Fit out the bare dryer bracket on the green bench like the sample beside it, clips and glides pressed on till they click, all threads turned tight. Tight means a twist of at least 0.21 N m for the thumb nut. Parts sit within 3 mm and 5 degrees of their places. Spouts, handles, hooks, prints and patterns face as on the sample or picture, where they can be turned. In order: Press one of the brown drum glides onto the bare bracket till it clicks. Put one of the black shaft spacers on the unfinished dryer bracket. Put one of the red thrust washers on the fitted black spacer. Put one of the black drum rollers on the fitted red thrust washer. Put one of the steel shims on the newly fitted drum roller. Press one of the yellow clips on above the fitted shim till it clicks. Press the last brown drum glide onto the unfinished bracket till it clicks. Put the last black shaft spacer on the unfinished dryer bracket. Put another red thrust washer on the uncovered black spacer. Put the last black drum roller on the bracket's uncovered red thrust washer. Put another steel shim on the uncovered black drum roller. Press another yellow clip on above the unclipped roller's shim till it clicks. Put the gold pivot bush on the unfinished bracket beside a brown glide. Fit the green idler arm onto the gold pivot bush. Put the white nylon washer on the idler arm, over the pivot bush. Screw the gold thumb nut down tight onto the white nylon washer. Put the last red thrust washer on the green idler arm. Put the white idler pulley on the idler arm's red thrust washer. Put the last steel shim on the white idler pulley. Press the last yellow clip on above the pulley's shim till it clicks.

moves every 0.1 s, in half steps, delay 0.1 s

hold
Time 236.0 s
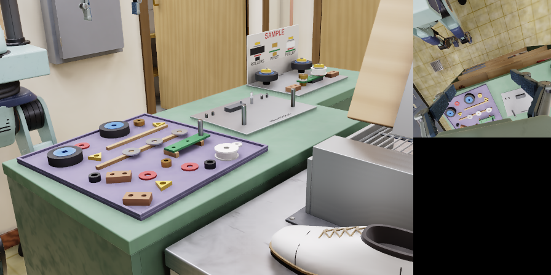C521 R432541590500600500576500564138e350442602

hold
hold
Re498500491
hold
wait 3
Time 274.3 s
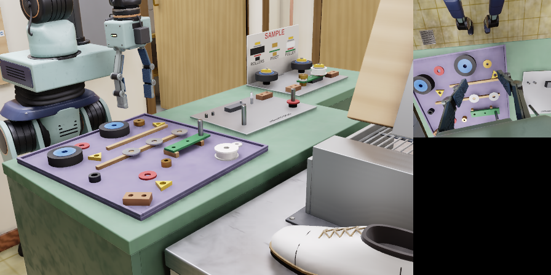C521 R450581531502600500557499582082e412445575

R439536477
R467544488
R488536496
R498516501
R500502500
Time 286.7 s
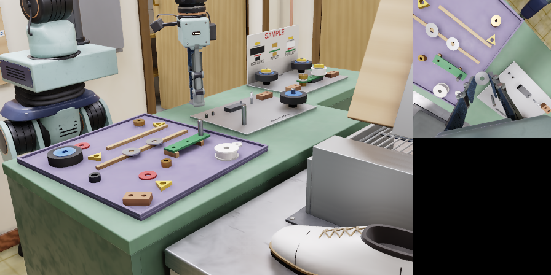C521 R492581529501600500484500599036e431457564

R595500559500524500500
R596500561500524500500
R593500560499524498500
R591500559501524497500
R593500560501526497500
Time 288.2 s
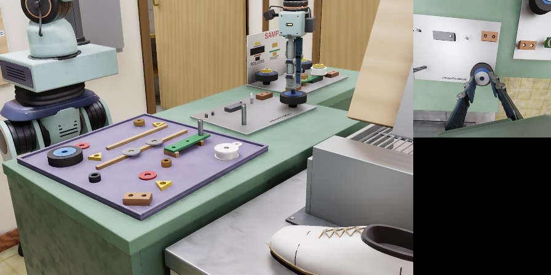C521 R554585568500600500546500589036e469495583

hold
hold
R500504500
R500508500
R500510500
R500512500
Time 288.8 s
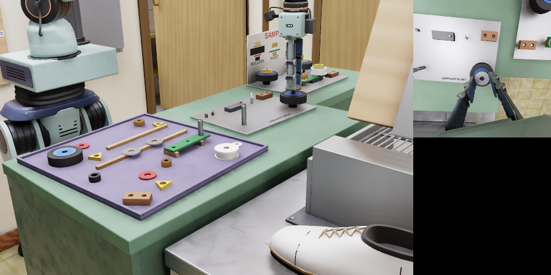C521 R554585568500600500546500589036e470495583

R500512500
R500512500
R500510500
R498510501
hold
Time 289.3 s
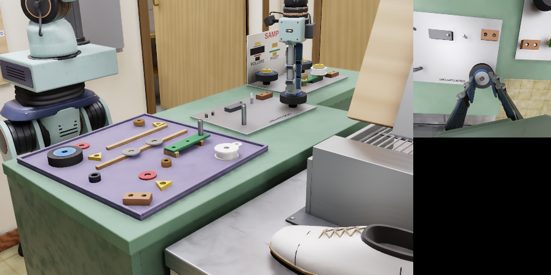C521 R554589568500600500546500589036e470496583

R500502500
hold
hold
R500502500500500500510
hold
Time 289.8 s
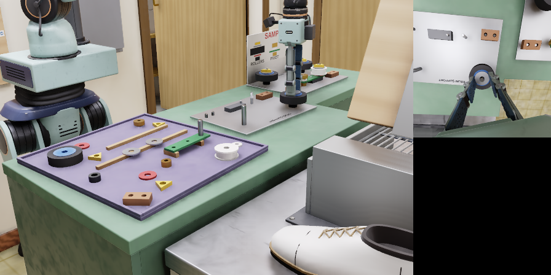C521 R554589568500600500546500589036e470496583

hold
hold
R499486498500502500500
R493462497500506500500
R469452488500510500486
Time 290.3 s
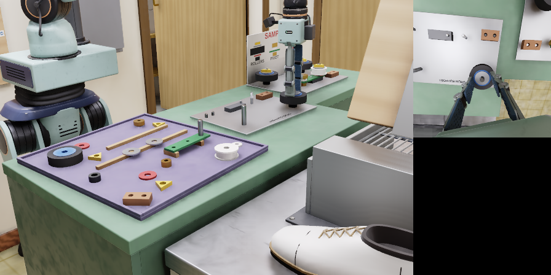C521 R554588568500600500546500589046e470496583

R431466476500514500500
R404484465500516500500
R395494463500518500500
R395498463501518502500
R397500467501516502500
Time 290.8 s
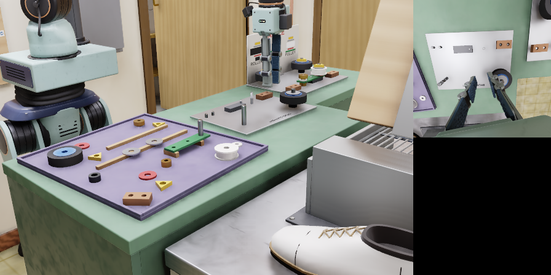C521 R535581562501600500558499582032e457474582

R398502464501516502500
R396502465499518503500
R397500462499518503500
R399500466501518502500
R396500465501518502500
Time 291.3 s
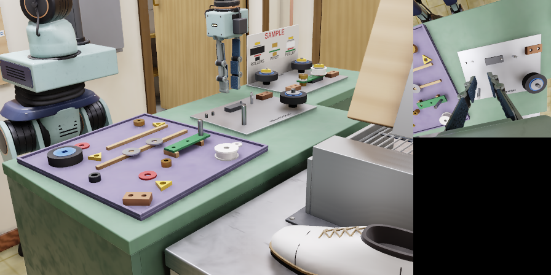C521 R508581552501600500570499571032e441459580

R398500464501518502500
R398500464499516503500
R396500465499516503500
R405510467501518502500
R413524469501518502500
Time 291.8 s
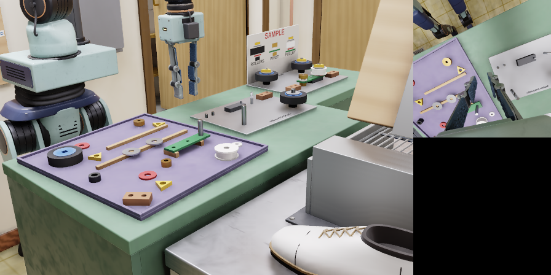C521 R479581542501600500581499559032e426450578

R436536476499516503500
R468542489498512501500
R488536496e522512494
R497516499500502500500
R500502500
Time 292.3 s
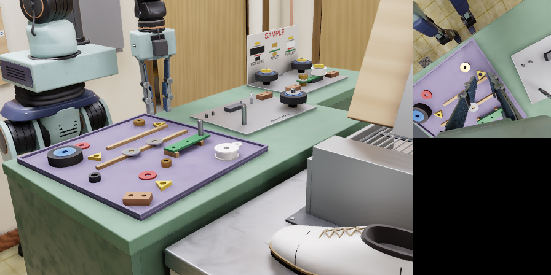C521 R465590537501600500588499548032e425450574

hold
hold
R503518501
R501536502
R500536500
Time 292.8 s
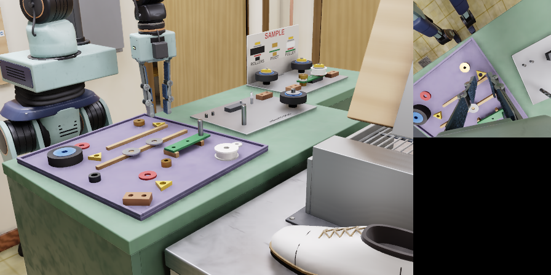C521 R465591537501600500588499548032e426451574

R500526500
R500516500
R500508500
R500504500
hold
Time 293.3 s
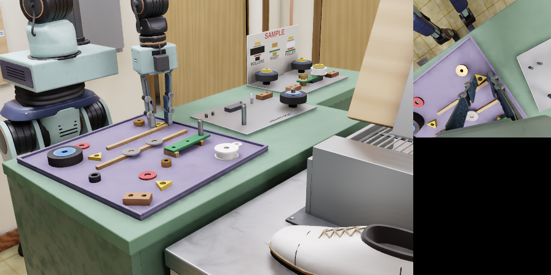C521 R465598537501600500588499548032e430454571

hold
R500500500500500500484
hold
hold
hold
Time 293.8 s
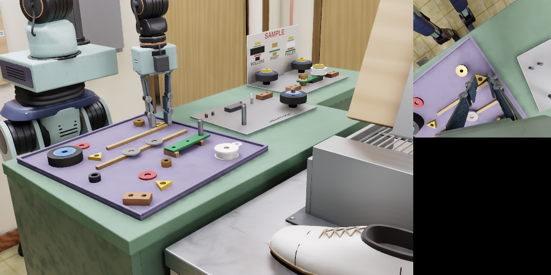C521 R465598537501600500588499548028e431454571

hold
hold
hold
hold
R500480500
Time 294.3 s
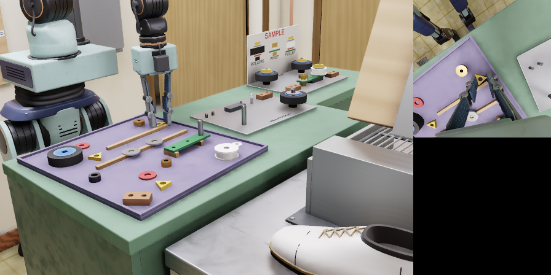C521 R465598537501600500588499548027e431454571

R503456501
R516430507500504500500
R536420513501506502500
R563436522501508502500
R586464529501508502500
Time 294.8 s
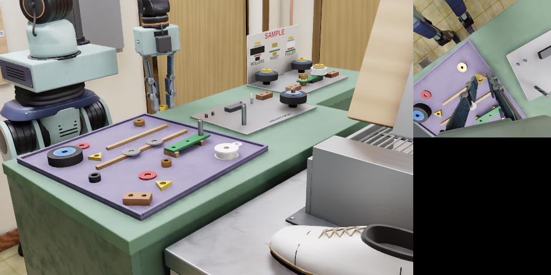C521 R469585539501600500589499546027e424449577

R598486534500508500500
R601496534500508500500
R602500536499506498500
R602502536499506498500
R601500534501508497500
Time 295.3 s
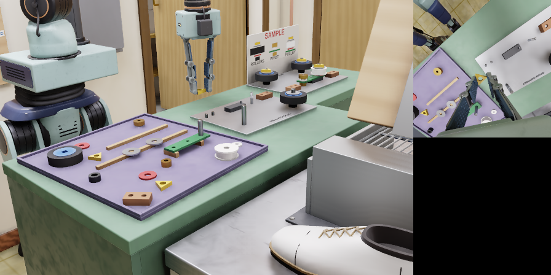C521 R494580548500600500592501539027e435454582

R601500534501508497500
R601500534499508498500
R602500536499508498500
R601500534501506497500
R601500534501506497500
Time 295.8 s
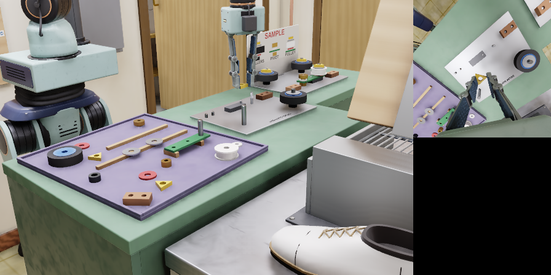C521 R522580557500600499595501532027e451466585

R601502534499508498500
R598502534499508498500
R589504530501508497500
R576508524501506497500
R550516516501506497500
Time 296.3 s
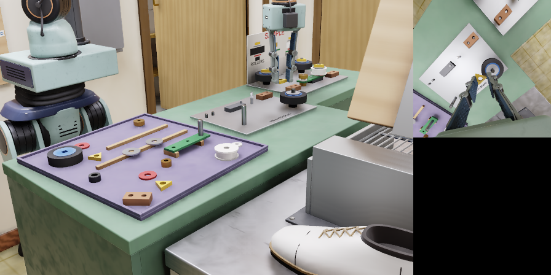C521 R548580566499600500597501525027e466487587

R527522509
R511514503
hold
hold
hold
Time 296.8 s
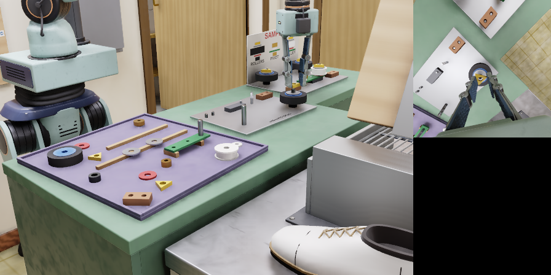C521 R555584569500600500597500523027e471497587

R499500498
R499504498
R499508498
R500510500
R500512500
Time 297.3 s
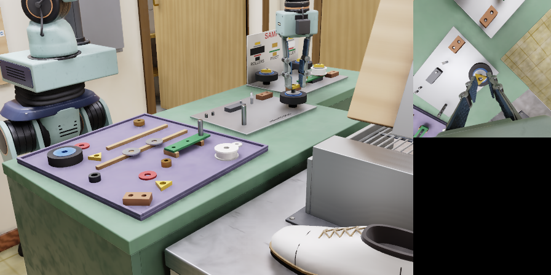C521 R555585568500600500597500523027e471497586

R500512500
R500510500
hold
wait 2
R500502500
R500506500
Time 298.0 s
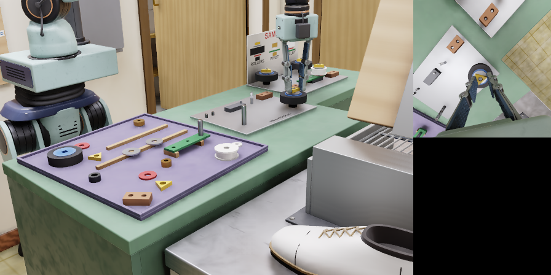C521 R555587568500600500597500523027e471498586

R500510500
R500512500
R500516500
R500520500
R500524500
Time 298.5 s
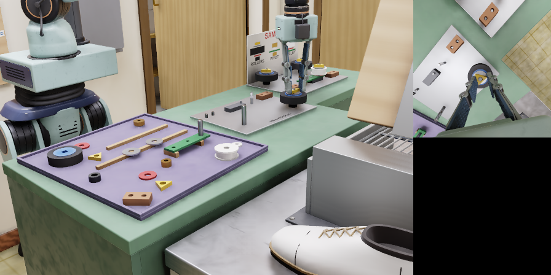C521 R555588568501600500597499523027e471498586

R500528500
R500534500
R500538500
R500540500
R500544500
